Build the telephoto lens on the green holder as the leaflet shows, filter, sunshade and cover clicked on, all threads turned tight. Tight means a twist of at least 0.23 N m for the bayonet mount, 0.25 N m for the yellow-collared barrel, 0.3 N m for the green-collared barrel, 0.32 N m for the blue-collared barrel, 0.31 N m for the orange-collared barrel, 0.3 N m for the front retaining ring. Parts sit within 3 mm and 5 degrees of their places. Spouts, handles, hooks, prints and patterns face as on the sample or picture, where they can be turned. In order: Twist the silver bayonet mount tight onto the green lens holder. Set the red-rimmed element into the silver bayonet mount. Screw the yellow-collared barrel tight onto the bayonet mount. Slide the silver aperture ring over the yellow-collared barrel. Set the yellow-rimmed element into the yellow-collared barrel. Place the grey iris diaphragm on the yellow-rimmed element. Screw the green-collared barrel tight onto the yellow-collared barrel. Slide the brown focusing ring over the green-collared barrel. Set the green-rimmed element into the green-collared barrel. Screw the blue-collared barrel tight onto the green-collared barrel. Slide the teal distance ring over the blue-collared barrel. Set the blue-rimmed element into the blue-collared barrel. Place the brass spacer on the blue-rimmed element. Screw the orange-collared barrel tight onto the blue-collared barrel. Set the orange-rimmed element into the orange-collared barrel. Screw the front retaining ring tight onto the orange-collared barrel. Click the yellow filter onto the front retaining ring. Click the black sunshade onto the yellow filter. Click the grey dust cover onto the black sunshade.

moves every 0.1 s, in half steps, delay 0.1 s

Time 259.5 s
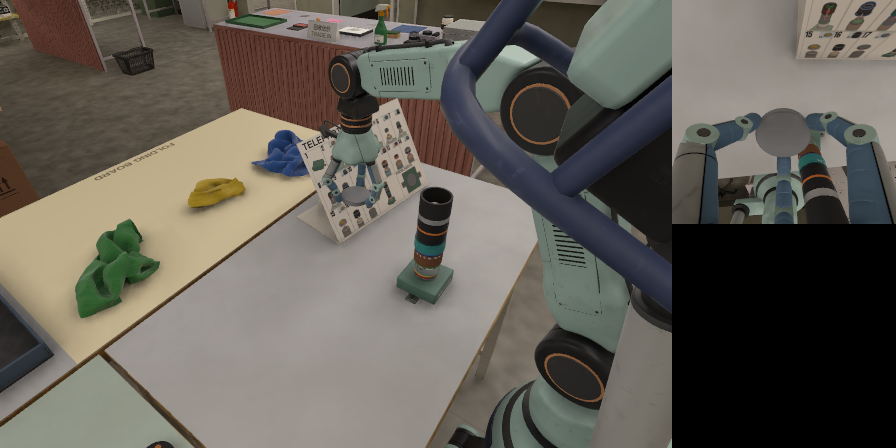C538 R510615435499600501596501528057t500463646i531518646m469518646e567544368

R582448471
R582450471
R584454470
R587462469
R582476471501498498500
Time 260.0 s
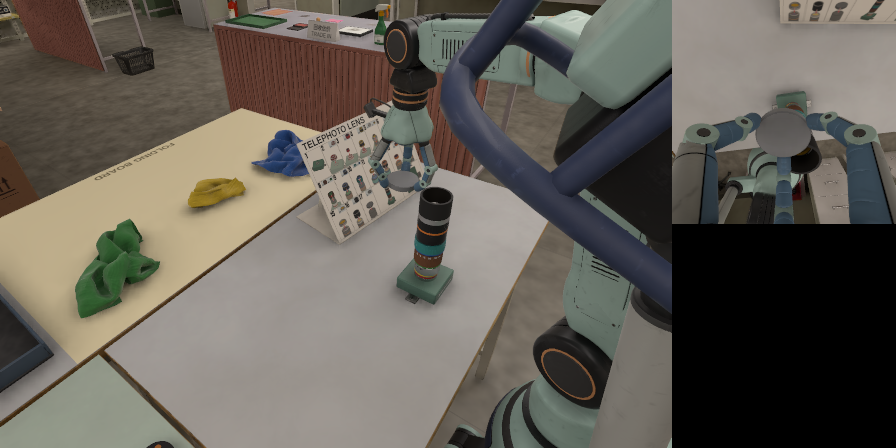C538 R531603427499600501596501528057t500463646i531518646m469518646e578539356

R570494473
R548514483
R526528492
R509520499498500499500
R502506501
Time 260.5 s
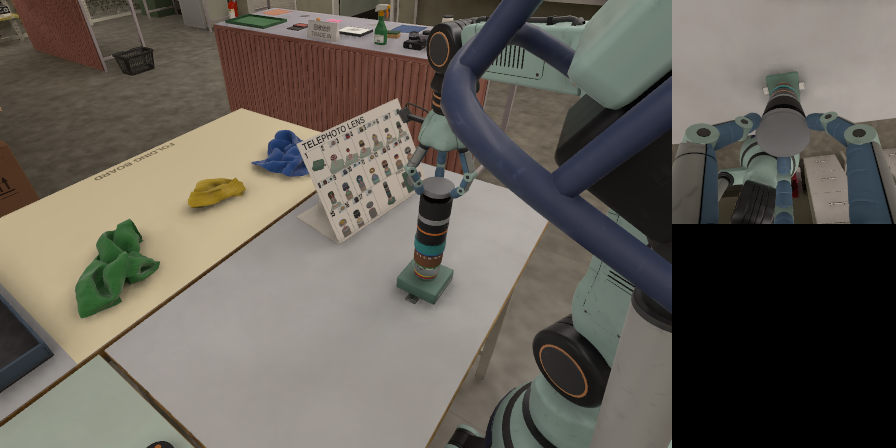C538 R545605422500600501596500528057t500463646i531518646m469518646e584538344

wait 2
R500502500
R500506500
R500510500
R500510500
R500510500
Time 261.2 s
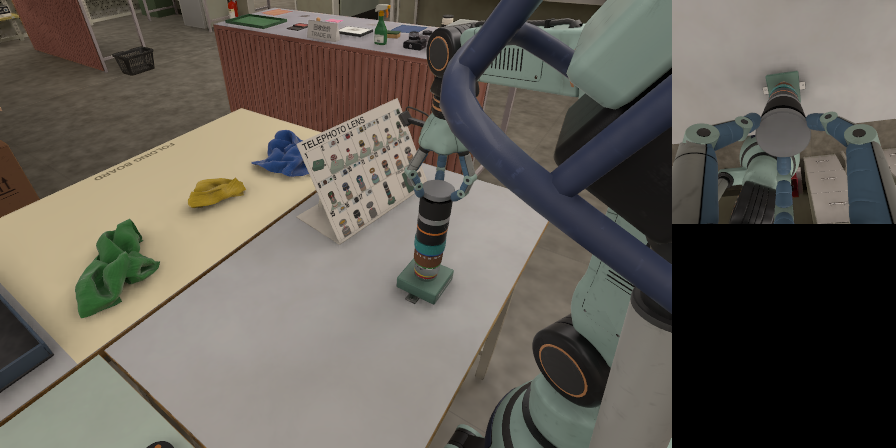C538 R545607422500600501596500528057t500463646i531518646m469518646e584538344

R500510500
R500508500
hold
R500500500
hold
hold
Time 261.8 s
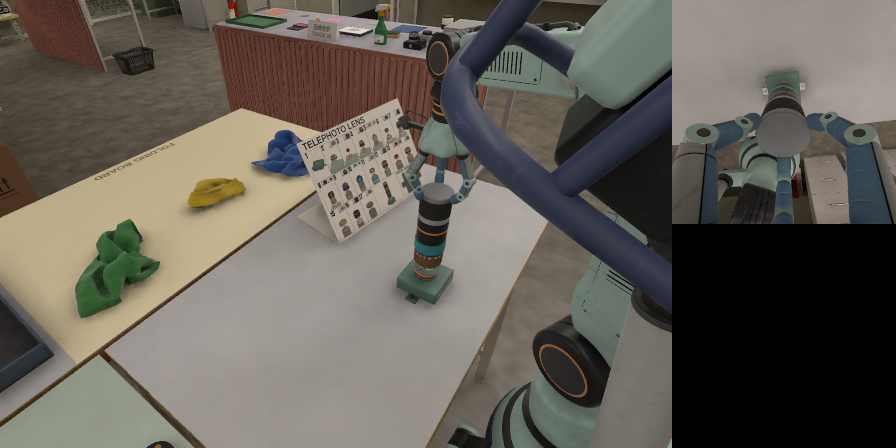C538 R545608422500600501596500528057t500463646i531518646m469518646e584538344

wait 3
R500508500t500522493i474483488m527485488
R500514500t500523492i473483487m528484487
R500520500
R499524502i472483487
R499526502i472484488m527484488
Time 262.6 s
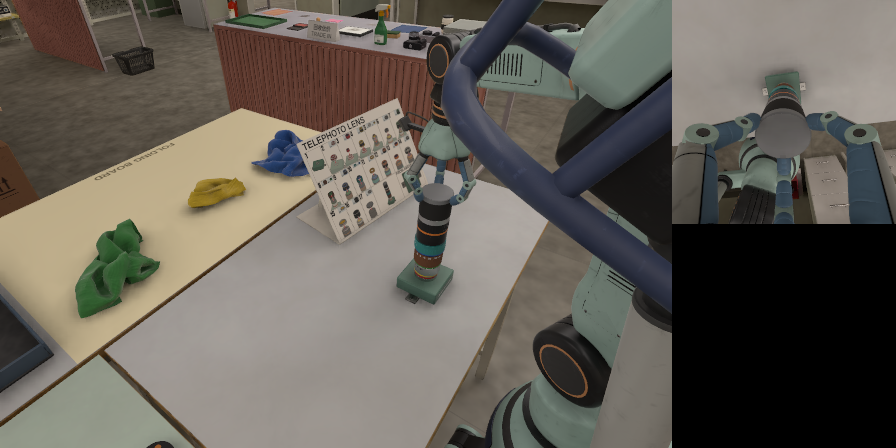C538 R545609422499600501596500528056t500463646i531518645m469518645e584538344

R499528502
R500530500
R500530500
R499524502
R499516502t500518495i479488492m521488493
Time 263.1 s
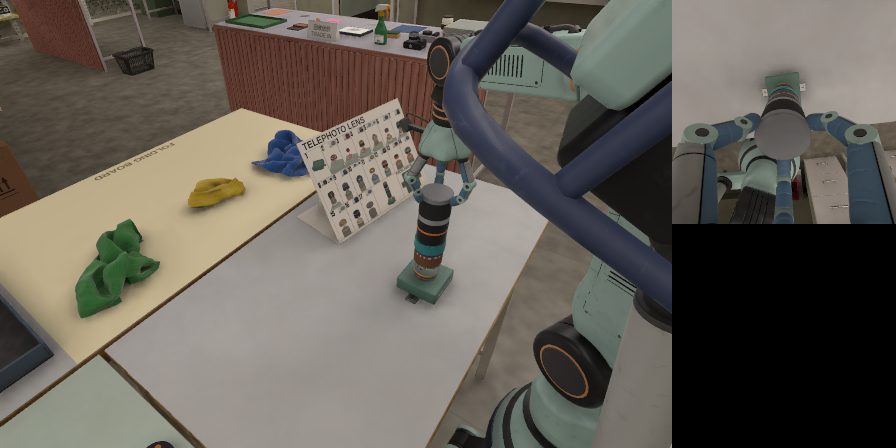C538 R545610422499600502596501528056t500463646i531518645m469518644e584538344

R499510502t500506499i492496499m508496499
R500504500t500499500i501500500m499500500
R500498500t500497500i502501500m498501500
R500496500t500495500i504502500m497502500
R500496500t500493501i506504501m494504501
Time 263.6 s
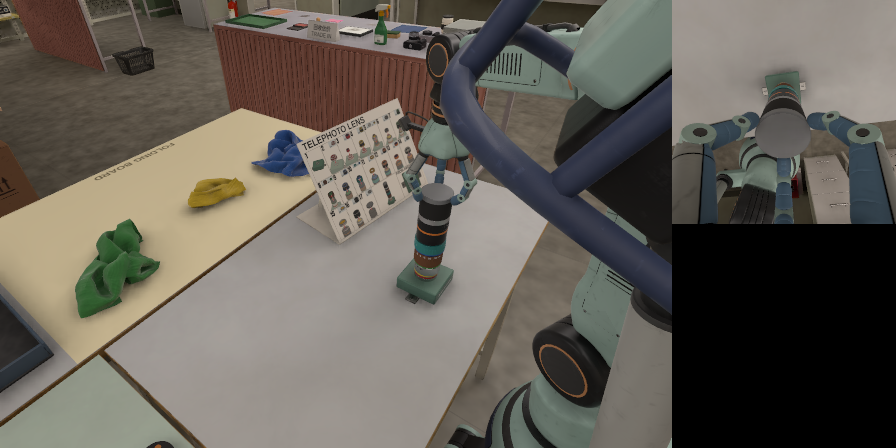C538 R545609422500600501596500528062t500460646i533519645m467519645e584538344

Rt500495501i506503501m494504502
hold
Rm498501501
R500496500t500495500i505503500m495503500
R500476500
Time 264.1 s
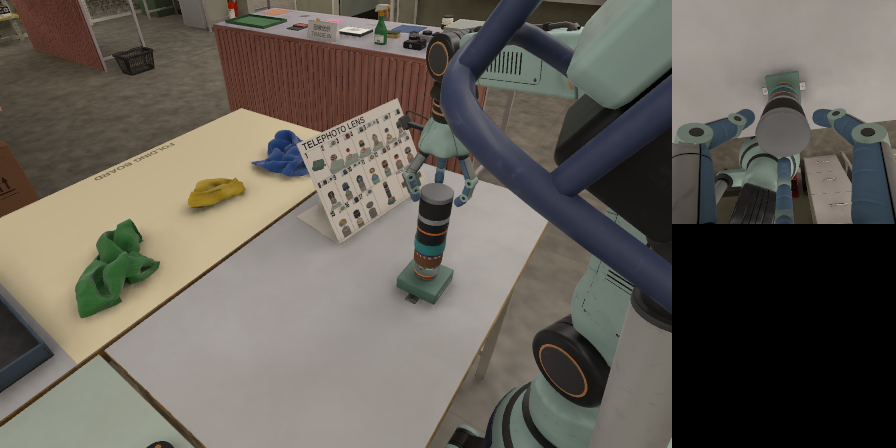C538 R545608422500600501596500528076t500453647i540523646m460523647e584538344

R501454496m496502500
R511438480
R522434465
R531448452
R533466446
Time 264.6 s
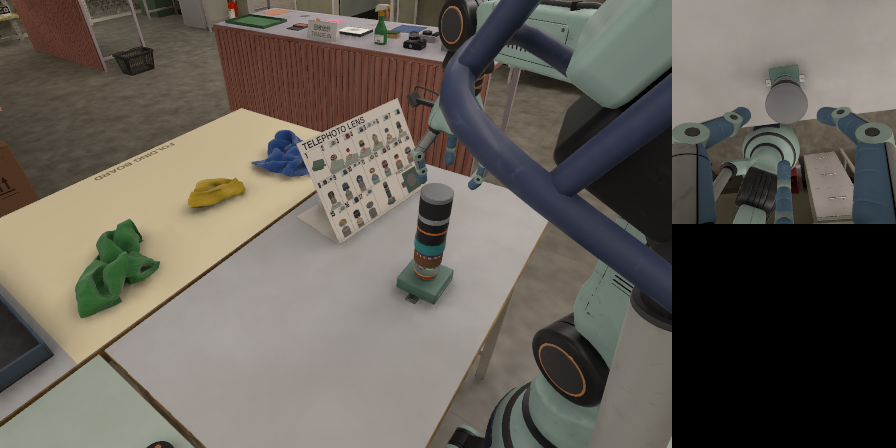C538 R549593415499600501596500529084t500450647i543525646m457525647e587539336

R527480452
R521486465
R510494482
hold
R500500500
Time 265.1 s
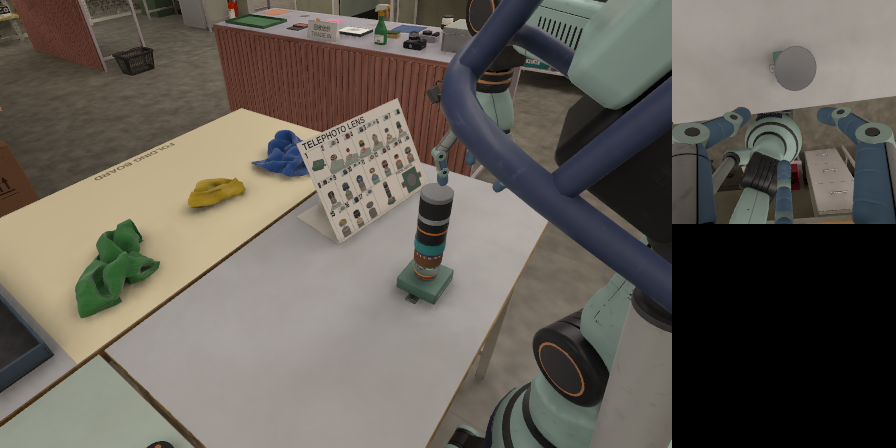C538 R554590407500600501596500528084t500450647i543525646m457525647e590540328

hold
hold
hold
hold
hold
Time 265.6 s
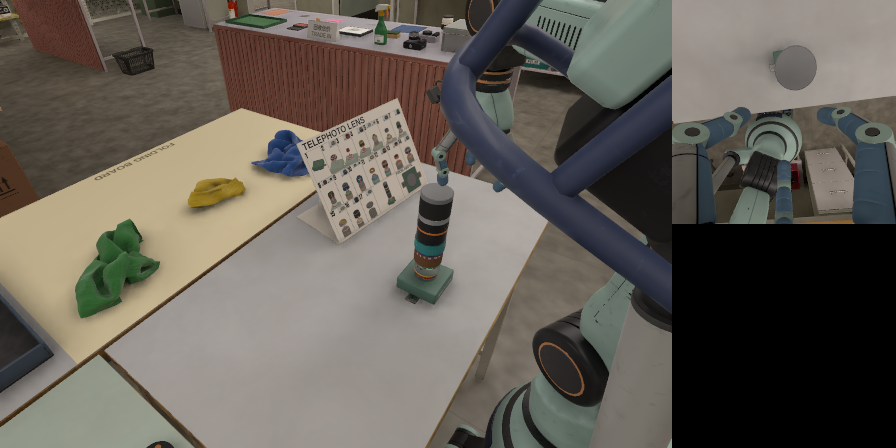C538 R554590407500600501596500528084t500450647i543525646m457525647e590540328

hold
hold
hold
hold
hold
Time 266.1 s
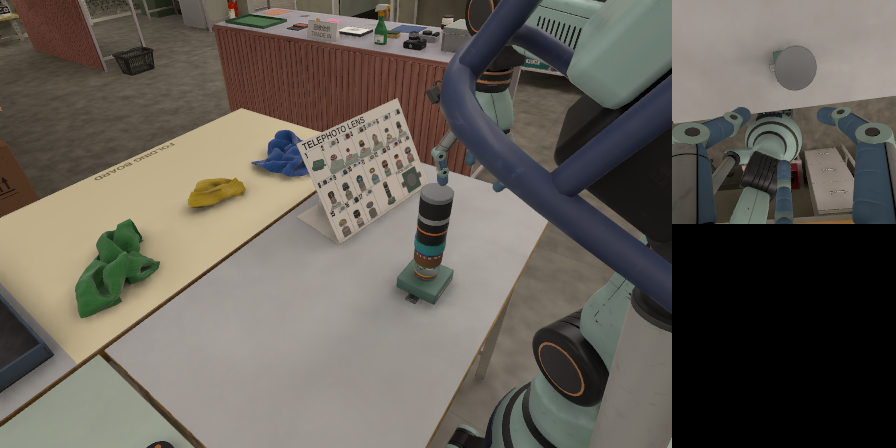C538 R554590407500600501596500528084t500450647i543525646m457525647e590540328

done
